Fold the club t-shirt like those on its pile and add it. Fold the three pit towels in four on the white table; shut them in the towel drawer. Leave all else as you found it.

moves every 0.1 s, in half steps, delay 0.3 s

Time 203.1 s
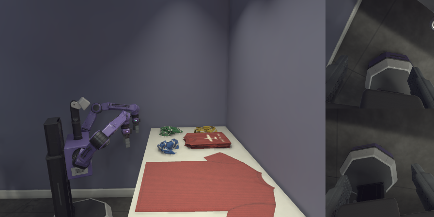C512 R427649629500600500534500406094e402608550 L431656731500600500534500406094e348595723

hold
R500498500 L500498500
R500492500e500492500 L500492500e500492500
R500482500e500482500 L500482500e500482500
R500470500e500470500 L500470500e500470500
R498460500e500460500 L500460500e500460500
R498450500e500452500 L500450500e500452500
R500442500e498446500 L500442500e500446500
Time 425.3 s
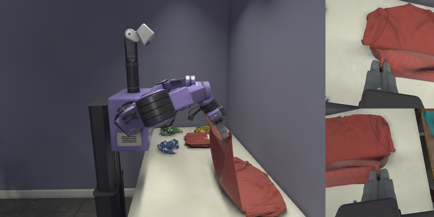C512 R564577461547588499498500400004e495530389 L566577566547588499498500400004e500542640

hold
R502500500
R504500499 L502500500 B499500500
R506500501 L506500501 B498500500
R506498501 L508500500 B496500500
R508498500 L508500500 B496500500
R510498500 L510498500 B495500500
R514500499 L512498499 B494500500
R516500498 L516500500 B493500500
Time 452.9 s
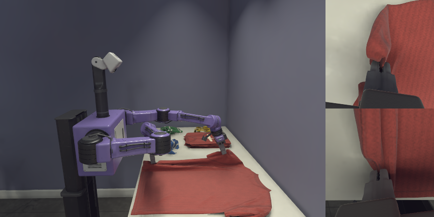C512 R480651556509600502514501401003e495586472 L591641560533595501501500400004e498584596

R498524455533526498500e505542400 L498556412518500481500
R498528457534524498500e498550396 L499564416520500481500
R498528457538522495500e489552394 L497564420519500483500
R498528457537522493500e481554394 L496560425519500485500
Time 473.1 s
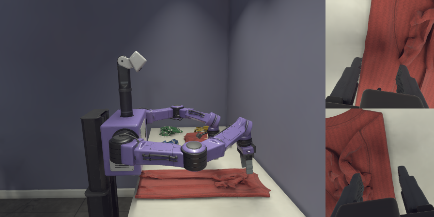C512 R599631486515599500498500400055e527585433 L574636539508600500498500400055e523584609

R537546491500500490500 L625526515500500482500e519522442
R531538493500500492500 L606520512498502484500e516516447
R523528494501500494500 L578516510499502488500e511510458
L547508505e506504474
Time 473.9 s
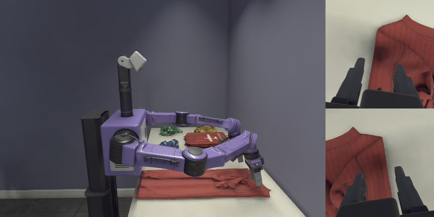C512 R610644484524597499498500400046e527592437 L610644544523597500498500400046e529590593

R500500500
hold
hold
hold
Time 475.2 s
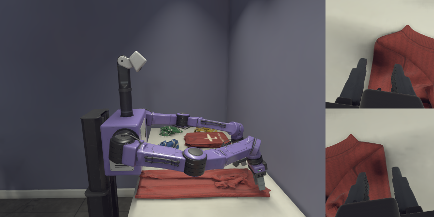C512 R614651483524597502498502400038e528594441 L615651544524597498498498400040e530593588

R506518501 L504518501
R502516500 L502518500
R500518500 L500518500
R500518500 L500518500
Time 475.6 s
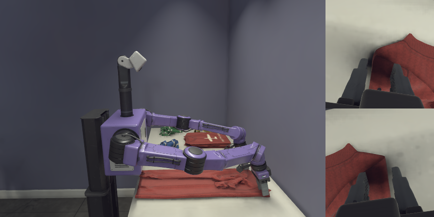C512 R618658483524597504499504400038e528596448 L619658544524597495497496400037e530595582

R500516500 L500516500
R500512500 L500510500
hold
L500502500
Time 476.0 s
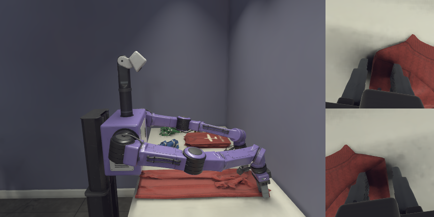C512 R619661483524597504499505400038e528597449 L619661544524597496497496400037e530597581

hold
R500502500
hold
hold
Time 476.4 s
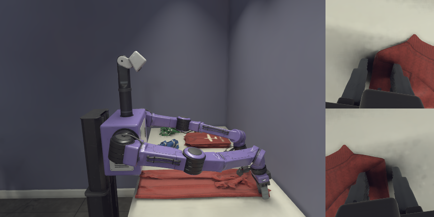C512 R618662483525597504499505400037e528597450 L619662544524597495497496400037e530597581

R500502502500500500492 L501502498500500500493
R499502506500500500485 L501502494500500500485
R500502508 L500502492
R500502510498500500490 L500502492500500500491
R502502510500500500490 L500502490
R502504510500500500495 L500504492500500500495
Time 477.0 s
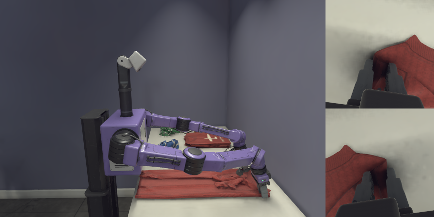C512 R618662483525597504499505400023e528597450 L619662544524597495497496400022e530597581

R502504510 L502504489
R500504510500500500495 L502504489500500500495e501508487
hold
R501504506 L501504494
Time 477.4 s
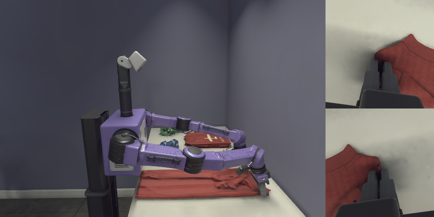C512 R618662485525597504499505400007e528597451 L619662543524597495497496400008e530597580

hold
hold
hold
hold
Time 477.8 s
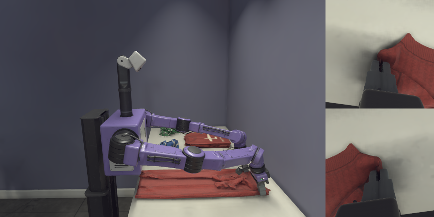C512 R618662486525597504499505400004e528597452 L619662541524597495497496400004e530598578

R492486500499500496500e499508463 L492486500501500498500
R478468501498500492500e499502428 L480468501503498493500
R461440499497502486500e491492391 L462442503503498487500
R444422497496502482500e487478386 L445422503502498483500
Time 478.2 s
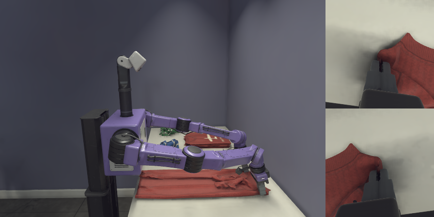C512 R618662486525597504499505400004e528597453 L619662541524597495497496400004e530598578

R432410498495502481500e480472390 L433412506504498481500
R426408499495500481500e477466403 L429410505504498481500
R426412499495500481500e476466417 L429412503503498479500
R426414499497502478500e474466426 L427414503503500477500
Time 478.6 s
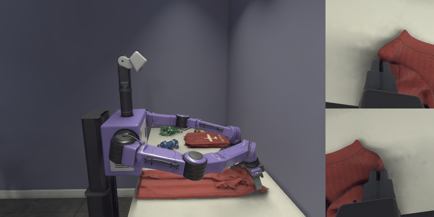C512 R612652486533595502498503400004e527596438 L613652541532595497498498400004e529595591

R424416500498502474500e471464429 L424414502502500473500
R422414500499502469500e471468437 L422414502501500469500
R420416501498500467500e467470438 L420416501500500467500
R418418501498500466500e469472448 L418418501500500467500e464476556
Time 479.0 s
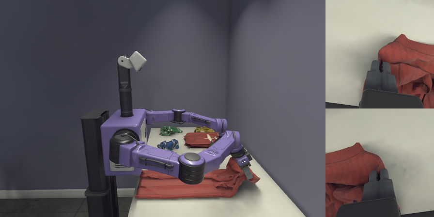C512 R600638486544590500498501400004e523591423 L601638542544590499498500400004e524589606

R418420501498500466500e470472454 L418420501500500465500e463478552
R416422501497500464500e472474459 L416422501499500463500e467482541
R414424502499500463500e476474467 L414424502499498463500e468478537
R412426502499500463500e477474473 L412426502500498465500e471480534
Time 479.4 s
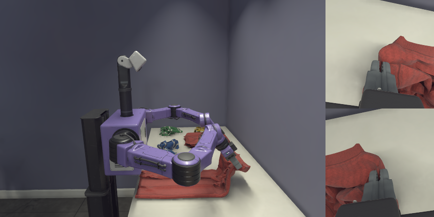C512 R588625486559581499498501400004e517586412 L589626542559581499498500400004e518584617

R410428501499502463500e480472476 L410428501500500465500
R412432500500502465500e486476485 L412432500500500465500
R424444502499502469500 L426444501501500469500
R445458501498500476500 L447458500500498475500
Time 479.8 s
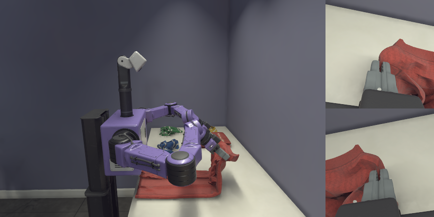C512 R572612487576565499499500400004e513582406 L573612542576566499498500400004e512581624

R467478502 L471476499
hold
hold
R500498500
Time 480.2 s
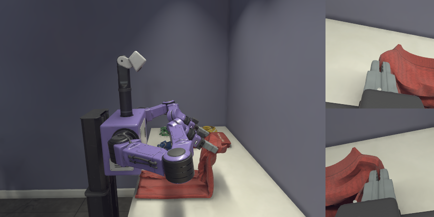C512 R561603487585552499498500400004e511578403 L562603542585553498498500400004e509578627

hold
hold
L500500500
hold
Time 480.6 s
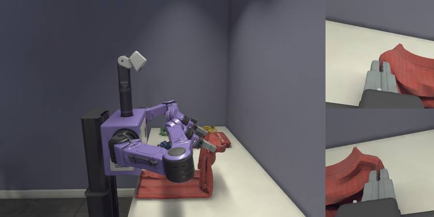C512 R559602487586550499498500400004e511578404 L561602542586551499499500400004e510577627

hold
hold
hold
hold
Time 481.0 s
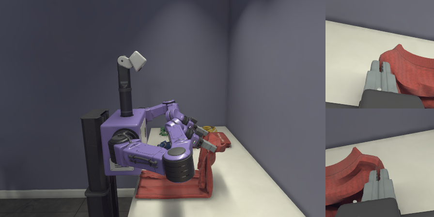C512 R559602487586550499498500400004e511577404 L561602542586551499499500400004e510577627

hold
hold
hold
hold
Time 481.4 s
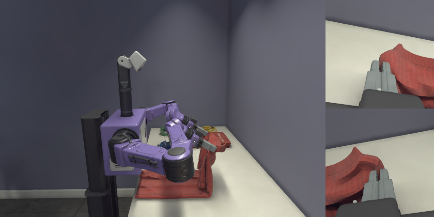C512 R559602487586550499498500400004e511577404 L561602542586551499499500400004e510577627

hold
hold
hold
hold
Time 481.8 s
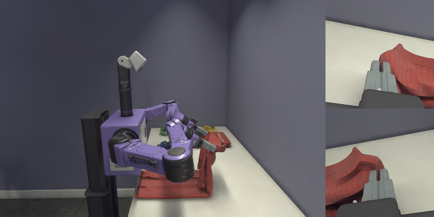C512 R559602487586550499498500400004e511577404 L561602542586551499499500400004e510577627

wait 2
R500500500
R502500500 L500500500500500498500
R504500499 L502500501 B498500500
R504500499 B497500500
R506500499 L504498501 B497500500
R508500500 L506498501 B496500500
R512500499 L512500499 B495500500
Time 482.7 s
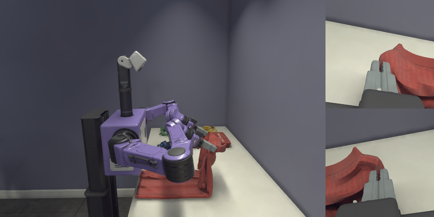C512 R559602487586550499498500400004e510578404 L561602542587550499499500400004e509577627

R513500501 L512500499 B495500500
R513498501 L515500501 B494500500
R516500500 L516500500 B493500500
R518498500 L518500500 B492500500
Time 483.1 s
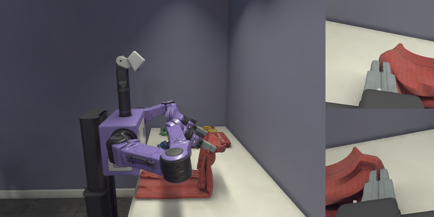C512 R559602487586550499498500400004e509578404 L560602542587550499499500400004e507577627

R520498499 L520500499 B492500500
R522498499 L522500499 B491500500
R524500498 L525500500 B490500500
R526500498e503512505 L525500500 B489500500
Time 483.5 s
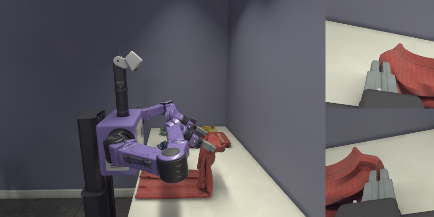C512 R559602487586550499498500400004e506578404 L560602543587550499499500400004e505577627

R527500500e503510503 L525498500e505508495 B489500500
R529498499e502506501 L529498499 B489500500
R531500499e503506505 L531500499 B488500500
R533498498 L533498500 B487500500
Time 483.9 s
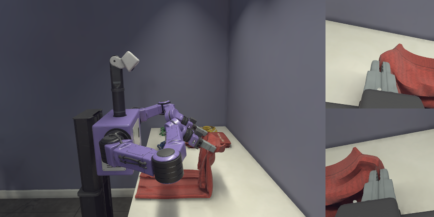C512 R558602487586550499498500400004e502578404 L560602543587550499499500400004e501578626

R533500498 L533498498 B487500500
R533498500 L533498500 B486500500
R535500500 L537500499 B485500500
R537500499 L537500499 B485500500
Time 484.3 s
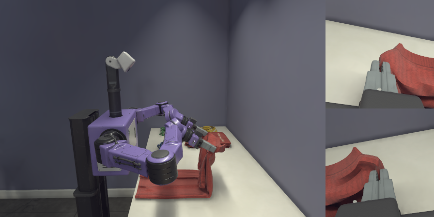C512 R558602487586550499498500400004e497580405 L560602543587550499499500400004e497579626

R537498499 L537500499 B485500500
R539500499 L539500499 B485500500
R541498499 L541500499 B484500500
R543498498 L541498499e510506489 B484500500
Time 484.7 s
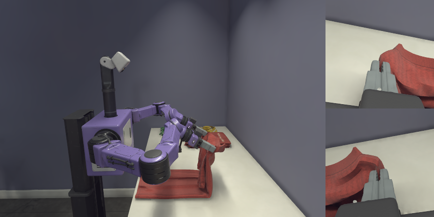C512 R558602487586550499498500400004e492580406 L559602543587550499499500400004e492579625

R541498499 L541498500e510510489 B483500500
R541500500 L541500500 B483500500
R543500500 L543500500 B483500500
R543500498e509506512 L543498498 B483500500
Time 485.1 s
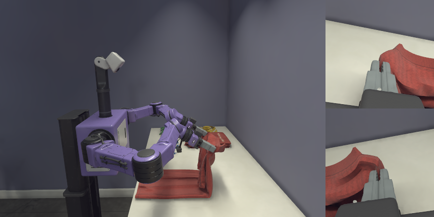C512 R558602487586550499498500400004e486580407 L559602542587550499499500400004e486579623

R545500498e509506512 L545498500 B483500500
R545498498e509506512 L545498500 B483500500
R545498500e509504512 L545498500 B483500500
R543500500e512506518 L545500500 B482500500
